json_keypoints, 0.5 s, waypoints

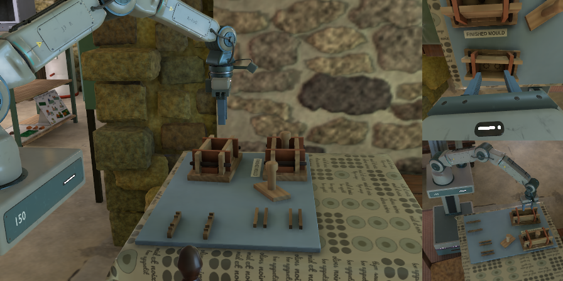R 445 568 900, 0 0 -100, 7 -100 0, 51. Camera 652 -784 1249, -17 94 -29, 99 17 -3
{"arm": {"points": [444.7, 567.5, 1019.6, 442.6, 603.1, 899.7, 447.5, 532.8, 899.5]}}

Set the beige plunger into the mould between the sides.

{"arm": {"points": [572.2, 423.3, 1013.4, 565.1, 457.8, 893.4, 580.5, 389.0, 893.4]}}
